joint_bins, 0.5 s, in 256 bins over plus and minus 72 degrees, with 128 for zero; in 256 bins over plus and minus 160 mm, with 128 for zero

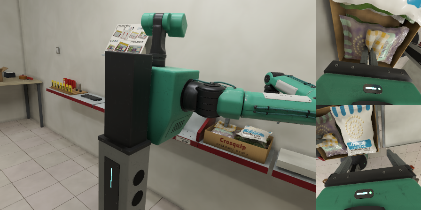R joints 95 72 -84 112 95 -99 41, 507 -403 204, 1 0 -100, 0 -100 0, 110. L joints 83 -11 -87 63 83 -93 -16, 575 -196 85, -2 3 -100, -100 0 2, 5. Torso joints 602. Base. Camera -616 -511 496, 78 57 -26, 60 -79 8

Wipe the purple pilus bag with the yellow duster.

128 128 128 128 128 128 128 255 128 131 126 142 129 128 139 0 129 128 128 128
